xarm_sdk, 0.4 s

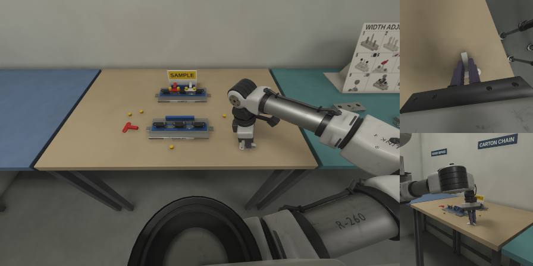R 575 -209 15, -10 -29 -95, -95 31 1, 11. Camera 246 -5 504, 62 -4 -78, -6 -100 0
arm.set_servo_cartesian([574.6, -209.2, 15.3, 179.4, -17.8, -107.8])
arm.set_gripper_position(84)

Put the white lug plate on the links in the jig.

arm.set_servo_cartesian([575.2, -207.7, 35.8, 179.4, -17.8, -106.8])
arm.set_gripper_position(0)
